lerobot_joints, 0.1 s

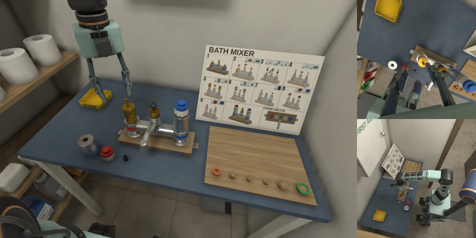R joints -46 10 -44 112 9 61 139, 430 44 224, -1 1 -100, 63 -77 -1, 60. Torso joints 319. Base. Camera 62 -217 528, 69 12 -71, 19 -98 2
{"j1.pos": -46.0, "j2.pos": 10.4, "j3.pos": -44.3, "j4.pos": 111.7, "j5.pos": 8.7, "j6.pos": 61.4, "j7.pos": 138.6, "grip.pos": 44, "t1.pos": 319.2, "forward.pos": 0.0, "left.pos": 0.0, "turn_left.pos": 0.0}

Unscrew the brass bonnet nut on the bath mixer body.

{"j1.pos": -42.4, "j2.pos": 15.6, "j3.pos": -45.2, "j4.pos": 111.8, "j5.pos": 13.4, "j6.pos": 58.1, "j7.pos": 140.8, "grip.pos": 44, "t1.pos": 319.2, "forward.pos": -0.1, "left.pos": -0.1, "turn_left.pos": 0.0}
